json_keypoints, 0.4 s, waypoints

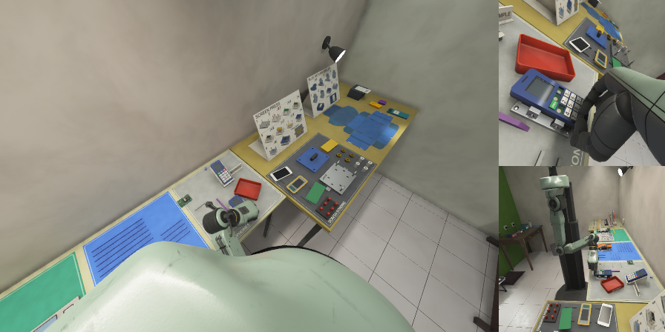R 307 253 39, 6 -1 -100, 98 -21 6, 2, tips 22 40 129, 25 70 130, 8 54 76, -14 51 67. Base. Head 40 52. Camera 88 49 806, 47 40 -78, 64 -76 0
{"arm": {"points": [300.4, 253.9, 158.3, 296.5, 255.2, 37.9, 318.0, 250.6, 39.1], "thumb": [22.5, 40.5, 128.8], "index": [24.8, 69.6, 130.4], "middle": [8.2, 53.6, 76.2], "ring": [-13.5, 51.4, 67.5]}, "base": [0.0, 0.0, 0.000], "head": [0.701, 0.901]}

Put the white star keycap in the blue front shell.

{"arm": {"points": [300.4, 254.0, 157.7, 296.2, 255.2, 37.2, 318.1, 250.6, 38.5], "thumb": [22.5, 39.5, 128.8], "index": [24.7, 70.6, 130.4], "middle": [8.2, 52.8, 76.9], "ring": [-13.5, 50.6, 68.0]}, "base": [0.2, 0.0, 0.000]}
